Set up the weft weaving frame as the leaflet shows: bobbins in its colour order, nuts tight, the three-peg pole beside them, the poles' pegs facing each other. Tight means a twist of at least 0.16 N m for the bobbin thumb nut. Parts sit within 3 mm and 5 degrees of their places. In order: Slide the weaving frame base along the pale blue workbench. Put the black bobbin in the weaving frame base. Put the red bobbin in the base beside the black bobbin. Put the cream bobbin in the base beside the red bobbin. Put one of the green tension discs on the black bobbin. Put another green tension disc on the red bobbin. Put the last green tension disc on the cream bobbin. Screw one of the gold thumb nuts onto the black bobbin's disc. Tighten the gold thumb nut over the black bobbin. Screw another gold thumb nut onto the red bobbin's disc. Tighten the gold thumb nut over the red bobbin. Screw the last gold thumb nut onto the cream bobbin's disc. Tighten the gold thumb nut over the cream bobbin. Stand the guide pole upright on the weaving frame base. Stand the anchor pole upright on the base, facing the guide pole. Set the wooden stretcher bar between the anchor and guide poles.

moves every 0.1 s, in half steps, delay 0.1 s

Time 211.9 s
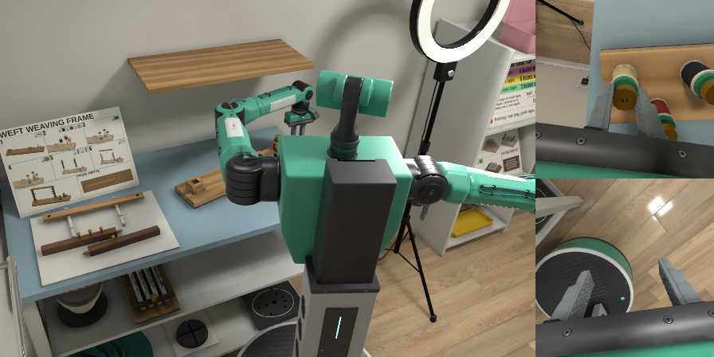C536 R641790605500600500600500491076e713718549 L539766692500600499406500465025e474707625

L496498500502610499500
L496498500502598499500e503494501
L497498499502578499500
L497498499502544499500
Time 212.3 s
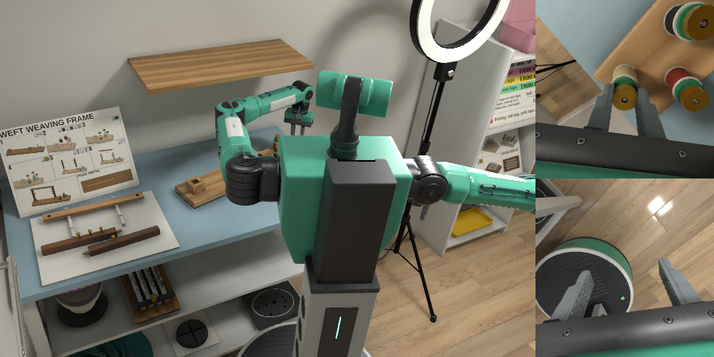C536 R641790604500600500600500491076e713718549 L539766692499600499405500531025e474707625

L497498499502516499500
hold
hold
L497498499502498499514
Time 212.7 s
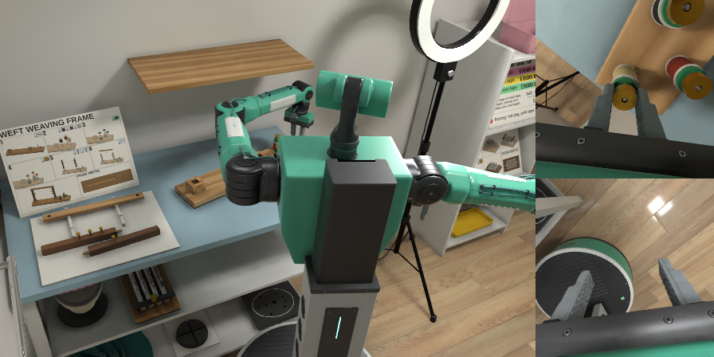C536 R641790605500600500600500491076e713718549 L539766692499600499413500550025e474706625

hold
hold
hold
L498498496500496500500
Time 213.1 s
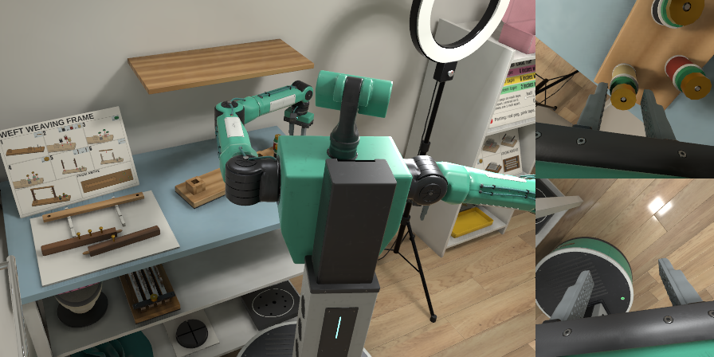C536 R640790605500600500600500491076e713718549 L539766692500600500413500549039e474706625

L498498496500472500500
L499498498500444500500
L499498498500418500500
L499498498500402500500e504500498
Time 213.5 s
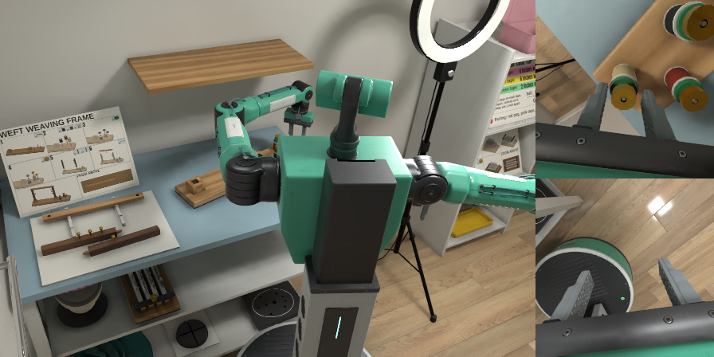C536 R641790605500600500600500491076e713718549 L539766692499600500403500523039e474707625

L498498496500394500500
L496498497500392500500
L497500499500392500500e504502500
L499498498500394500500
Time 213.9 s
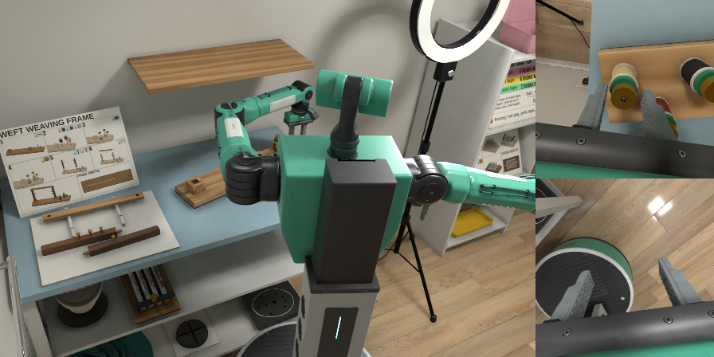C536 R641790605500600500600500491076e713718549 L539766692500600500414500449039e474708625

L499496498500394500500
L498498496500392500500
L498498496499392498500e505502502
L498498496499394498500
